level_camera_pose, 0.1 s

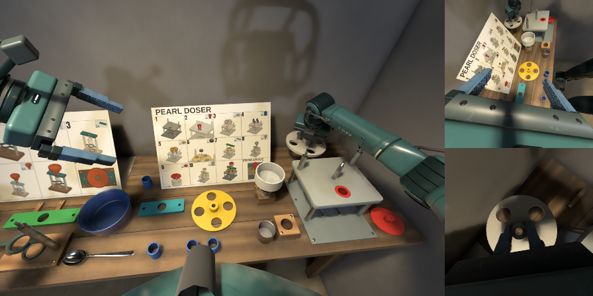R 337 452 560, 23 90 38, 85 0 -52, 29. L -210 207 275, 66 67 34, 15 32 -93, 110. Base. Camera 578, 0 67 74, 100 0 0
R584613390523590538585500448029 L448552319566567534515532407110 B500500500

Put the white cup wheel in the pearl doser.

R584599388524590537583500445018
